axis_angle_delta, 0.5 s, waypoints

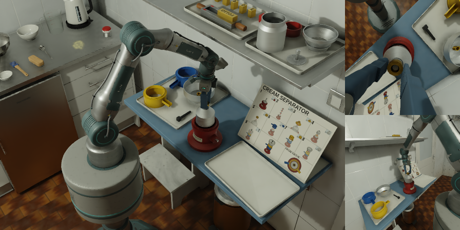R 563 21 244, 0 1 -100, 72 69 1, 35. Base. Camera -201 -1200 1449, 32 67 -67, 89 -46 -4

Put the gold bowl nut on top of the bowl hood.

position: 0.3 -1.6 -0.1; rotation: 0.00 0.00 -1.00 56.9; gripper: 2.6
base: 0.0 0.0 0.0
